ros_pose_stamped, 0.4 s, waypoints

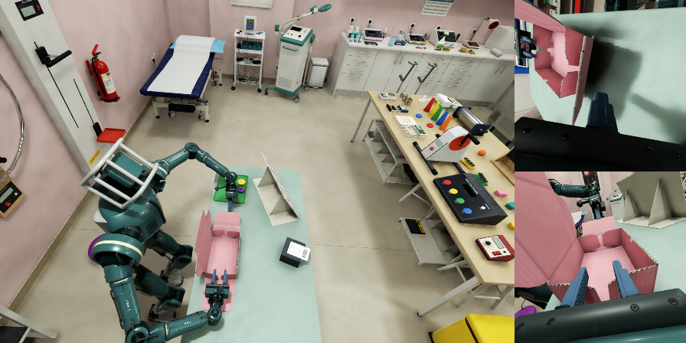R 440 -154 857, 2 99 -13, 100 -1 1, 41. L 455 228 860, -1 -70 -71, 2 71 -70, 0. Base. Camera 537 -697 2116, 5 71 -70, 100 1 7
right_pose: {position: {x: 0.4399, y: -0.1539, z: 0.8573}, orientation: {x: -0.532, y: -0.529, z: -0.473, w: 0.461}}
right_gripper: {position: 0.0407}
left_pose: {position: {x: 0.4555, y: 0.2280, z: 0.8602}, orientation: {x: 0.012, y: 0.925, z: -0.381, w: 0.002}}
left_gripper: {position: 0.0000}
base: {forward: 0.0000, left: 0.0000, turn_left: 0.000}

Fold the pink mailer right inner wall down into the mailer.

right_pose: {position: {x: 0.4407, y: -0.1540, z: 0.8484}, orientation: {x: -0.541, y: -0.529, z: -0.465, w: 0.460}}
right_gripper: {position: 0.0431}
left_pose: {position: {x: 0.4595, y: 0.1977, z: 0.8576}, orientation: {x: 0.011, y: 0.925, z: -0.380, w: 0.001}}
left_gripper: {position: 0.0213}
base: {forward: -0.0002, left: 0.0000, turn_left: 0.000}
